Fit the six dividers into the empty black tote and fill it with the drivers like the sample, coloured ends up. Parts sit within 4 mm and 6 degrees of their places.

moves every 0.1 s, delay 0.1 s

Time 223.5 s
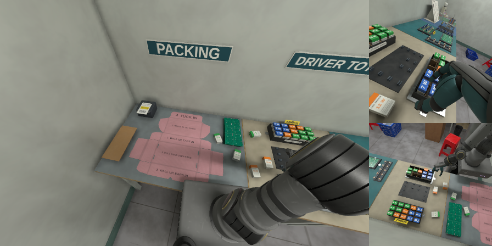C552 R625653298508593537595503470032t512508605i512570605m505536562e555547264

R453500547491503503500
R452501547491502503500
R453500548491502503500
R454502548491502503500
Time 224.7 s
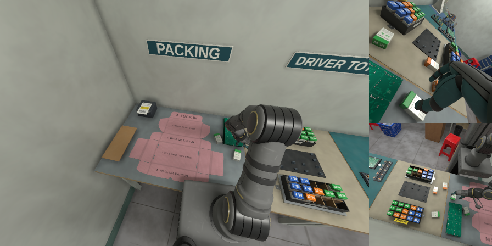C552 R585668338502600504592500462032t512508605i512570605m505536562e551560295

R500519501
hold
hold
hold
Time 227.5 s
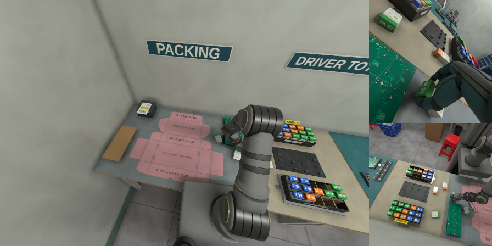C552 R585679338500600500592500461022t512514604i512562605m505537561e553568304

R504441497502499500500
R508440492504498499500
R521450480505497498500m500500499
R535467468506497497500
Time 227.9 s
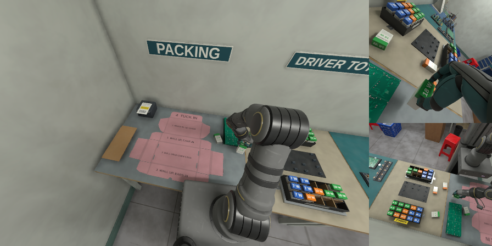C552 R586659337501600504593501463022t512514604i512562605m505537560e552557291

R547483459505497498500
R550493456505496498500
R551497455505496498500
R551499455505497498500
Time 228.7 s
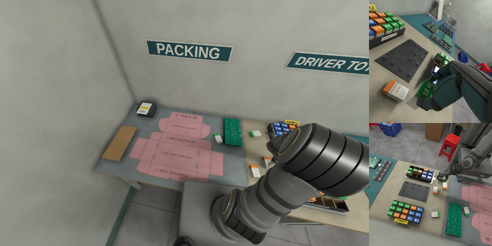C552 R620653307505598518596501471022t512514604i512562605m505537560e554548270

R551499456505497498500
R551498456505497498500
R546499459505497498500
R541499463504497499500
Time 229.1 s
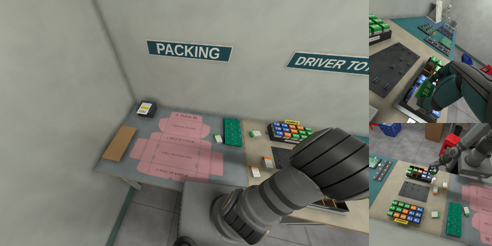C552 R638653292506597525597501474022t512514604i512562605m505537560e559549268

R537500466503497499500
R537499467503498499500
R539498466504498498500
R536498469504498498500
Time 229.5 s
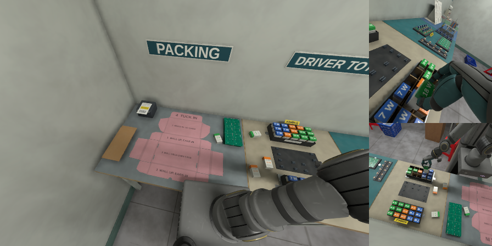C552 R651653280505596529597501478022t512514604i512562605m505537560e569551260

R530498473504498498500
R519498483
R510499491
R503499498
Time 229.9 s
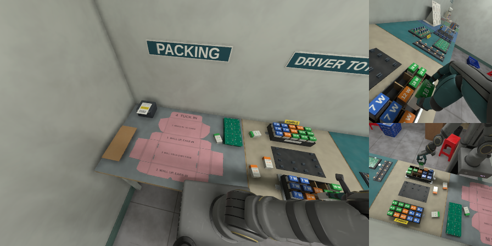C552 R660652271506594533598500480022t512514604i512562605m505537560e576554248

hold
hold
hold
hold
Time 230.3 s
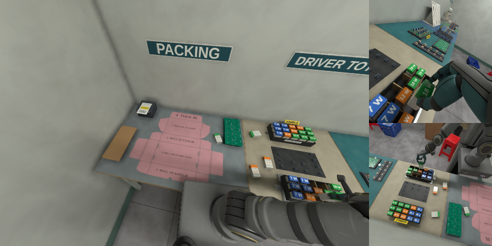C552 R661652271507594533598500480022t512514604i512562605m505537560e576555247

hold
R499500502
hold
hold
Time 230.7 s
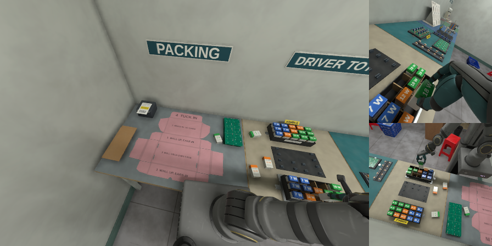C552 R661652271507594533598500480022t512514604i512562605m505537560e576555247

hold
R502505501496500504500t501505500i501496500
R504511501493500507500t501508499i501493499m500500498
R505520502493500506500t501509499i501492499m500500497
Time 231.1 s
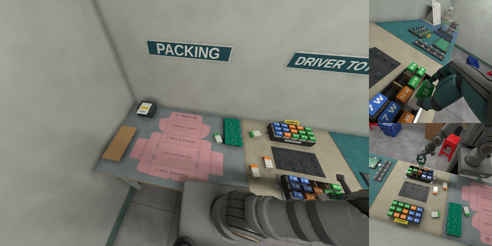C552 R661653271504595531598502480022t513515604i513562605m505537560e577555249

R503527501
R501532500i501491499m500500497
R499532500
R499530501m500500498
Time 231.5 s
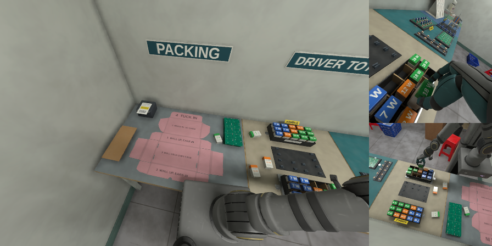C552 R662663271500596526598505479021t513515604i513561605m505537556e582558254

R499525501t500506499i500494499
R499516501t500502500i500498500m500500501
Rt500499500i500501500
Rt500499500i500501500
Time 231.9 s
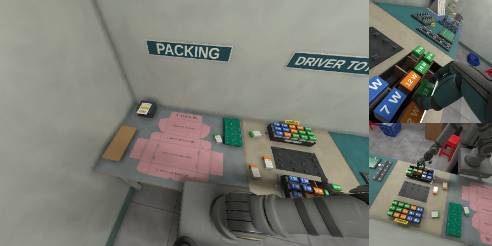C552 R661671271501596526598505479022t513515604i512562606m505537555e588563252

R500500501t500498500i500502500
hold
hold
hold
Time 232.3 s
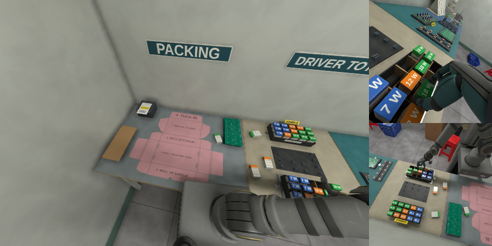C552 R661671271501596526598505480025t512513604i513564606m505537556e588563251

Ri500501500m500500501
Rt500501500m500500504
Rm500500505
hold
hold
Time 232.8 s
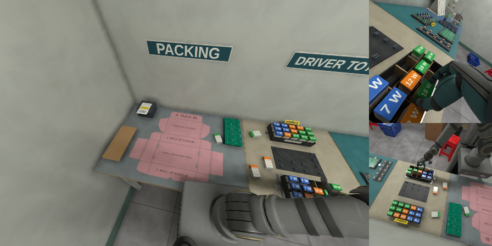C552 R661671271501596526598505480025t512513604i512565606m505536560e588563251

R499488501497499500500m500500501
R498475502495497501500t500498500i500502500
R493462508492495501500t500495500i500505500m500500501
R487458515491495501500
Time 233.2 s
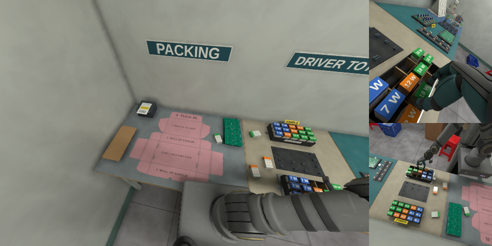C552 R661666271500597523598505481026t512513604i512566606m505536561e586561254

R476463526491495501500
R468471533491495501500
R460484540492496501500e454490542
R455492544492496501500e454494539
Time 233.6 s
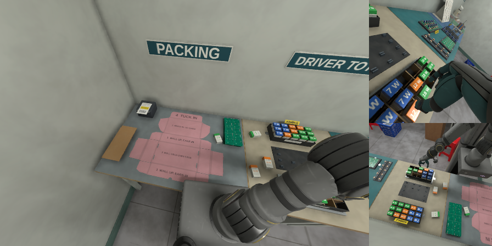C552 R653654279498599512599504487031t512509604i512570606m505537562e572554269

R452498547493496500500
R450499548493496500500
R450499549493496500500
R450499549493496500500
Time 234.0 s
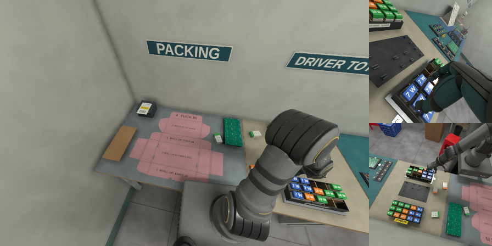C552 R636654295497600504600504491031t512509604i512570606m505537562e556553283

R450499549493496500500
R450500549493496500500
R450500549493496500500
R450500548494496500500
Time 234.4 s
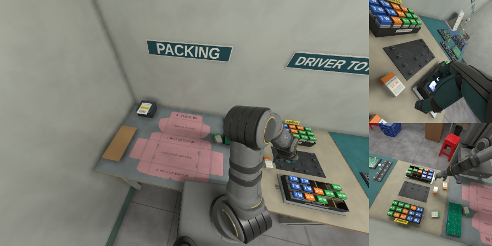C552 R619653311497600495600503495032t512509604i512570606m505537562e537557292

R450500548494496500500
R450500548494495500500
R451500548493496500500e472516503
R451500547493496500500
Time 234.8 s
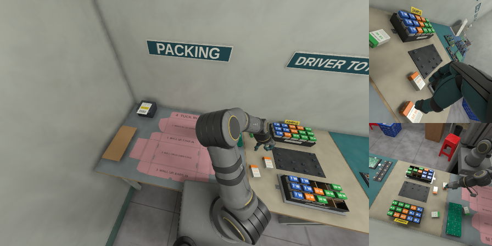C552 R601653328498599487600502500032t512509604i512570606m505537562e521564295

R451500547493496500500
R451500547494496500500
R451500547494496500500
R451501547494496500500
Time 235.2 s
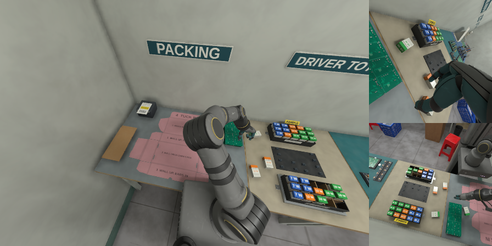C552 R584653344500598479600501505032t512509604i512570606m505537562e514570296

R451503546493496499500
R452506545493496499500
R458516541492495499500
R464527535492495499500
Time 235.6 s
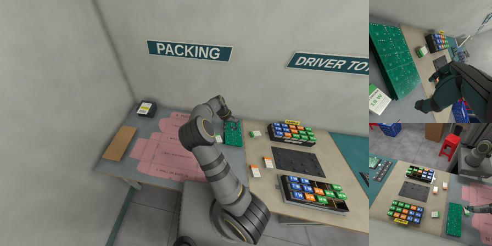C552 R567654360502596471600500509032t512509604i512570606m505537562e510578301

R474538526492494499500
R482544518493495499500
R491544510494495499500
R496540505495496499500
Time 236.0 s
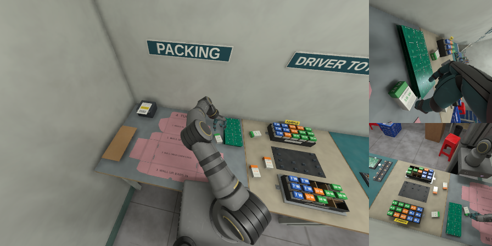C552 R557667369506592461599500516032t512509604i512570606m505537562e511592309

R499528502
R500514501499499500500
hold
hold
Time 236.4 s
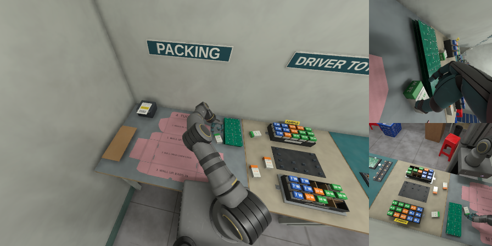C552 R557676370508590458598500518032t512509604i512570606m505537562e513600312

hold
hold
hold
R502499500
R502499499
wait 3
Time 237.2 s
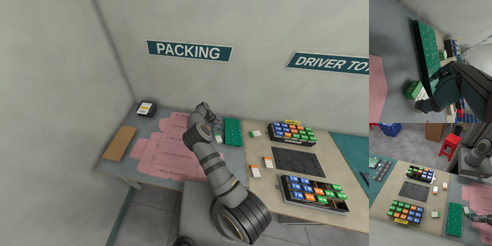C552 R557676370508591458598500518032t512509604i512570606m505537562e513600312

R501508500
R501516500500501501500t500504500i500498500
R501522500t500505500i500496500
R501521500
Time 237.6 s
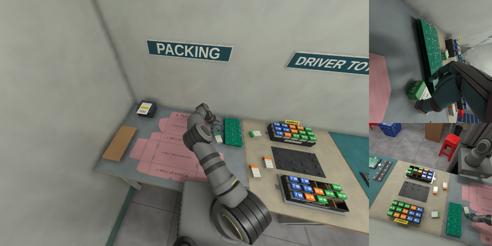C552 R557680370507591458598500518030t512510604i512569606m505537562e513601312

R501514500500500500500t500503500
Rt500501500
Ri500499500
R500500500t500502500i500496500
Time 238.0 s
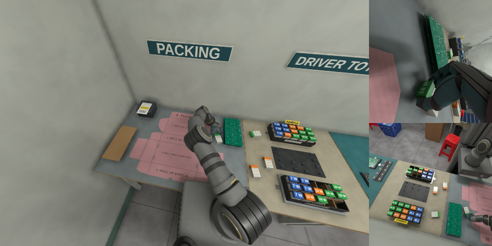C552 R557684370507591458598500518025t512513605i512566606m505537562e514605313

Rt500505500i500494500
Ri500494500
Rt500501500i500498500
R501498500t501502499i501496499m500500499
R501489500m500500498
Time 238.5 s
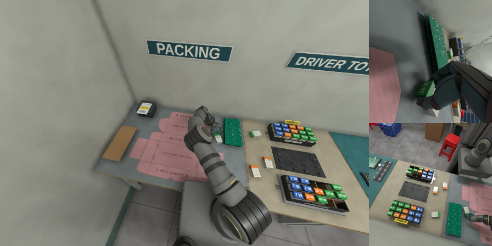C552 R557684370507591458598500518022t512515605i512563606m505537562e514605313

R501477500t500504499i500495499
R501462500t500504500
R501451499
R503442498501502500500e495469490
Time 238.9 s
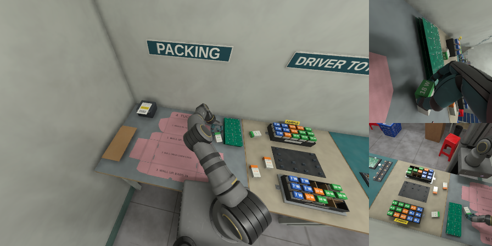C552 R557678370507591458598500518022t513514604i512562605m505537560e513601312

R506440495502504500500
R519449484504505500500
R533463472504505501500
R544479462504505501500
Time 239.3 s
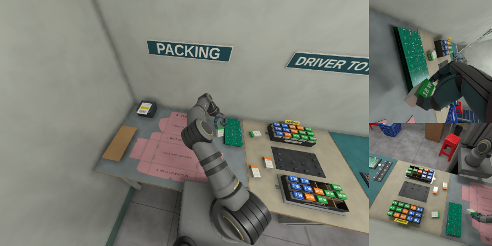C552 R559658368506592461599500514022t513514605i512562605m505537560e512589308

R549490458503505500500
R550497457503505500500
R551499457503504500500
R551499457503504500500
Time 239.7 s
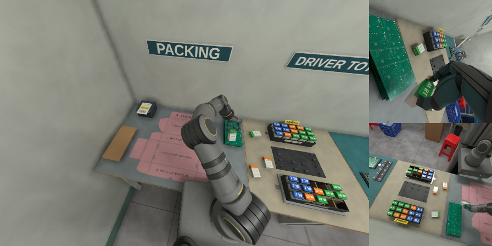C552 R575653354503594465600500508022t513514605i512562605m505537560e512578302

R551499457503504500500
R550499457503505500500
R550498457503504500500
R550499457503504500500
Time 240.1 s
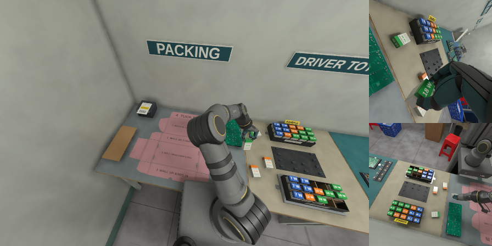C552 R592653339500595469600501503022t513514605i512562605m505537560e517572300

R550499457503504499500
R550499457503504499500
R550499458503504499500
R550499457503504500500
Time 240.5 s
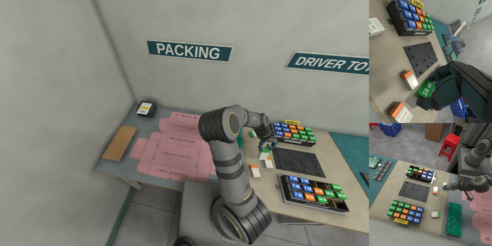C552 R609653324499596472600500498022t513514605i512562605m505537560e525567300

R550499457503504500500
R550498457503504500500
R550499457503504499500
R550499458503504499500
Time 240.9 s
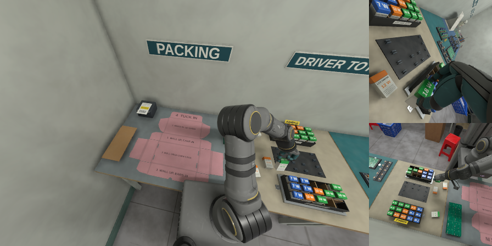C552 R627653309498597476600501493022t513514605i512562605m505537560e538564301

R550499457503504499500
R550499458504504499500
R550499457504505499500
R550499457503504499500
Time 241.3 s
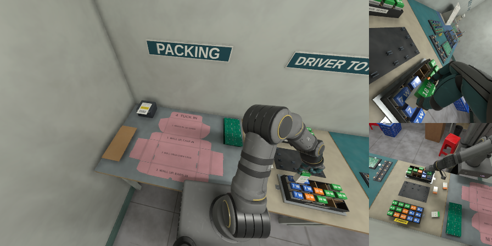C552 R644652294497598480599500488022t513514605i512562605m505537560e554562298

R549498457503504499500
R549498458503504499500
R546498459504504499500
R538499466503504499500
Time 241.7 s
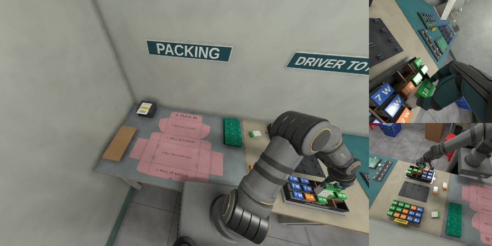C552 R661652279497599484599500483022t513514605i512562605m505537560e571563291

R528499475
R516500487
R507499494
hold
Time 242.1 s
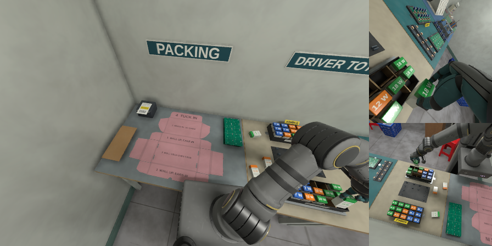C552 R673652269497599487598500480022t513514605i512562605m505537560e580565284

hold
hold
hold
hold
